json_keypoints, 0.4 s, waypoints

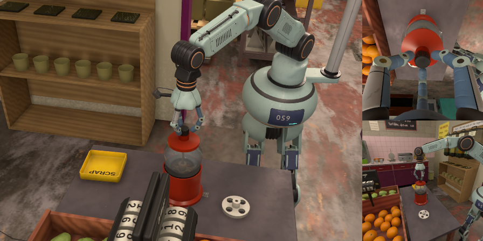R 453 -454 1042, -1 0 -100, -80 60 0, 38, tips 0 -27 147, 24 13 147, -23 13 147. Camera 1507 -501 1786, -83 3 -56, 1 100 3
{"arm": {"points": [453.6, -453.5, 1162.5, 475.8, -471.1, 1042.4, 429.8, -436.3, 1042.6], "thumb": [0.0, -26.8, 147.0], "index": [23.5, 13.4, 147.0], "middle": [-23.0, 13.4, 146.8]}}

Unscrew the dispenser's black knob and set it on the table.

{"arm": {"points": [453.9, -452.9, 1161.7, 468.1, -461.1, 1041.6, 438.2, -445.5, 1041.8], "thumb": [0.0, -20.8, 147.0], "index": [16.8, 9.4, 147.0], "middle": [-16.6, 9.6, 146.9]}}
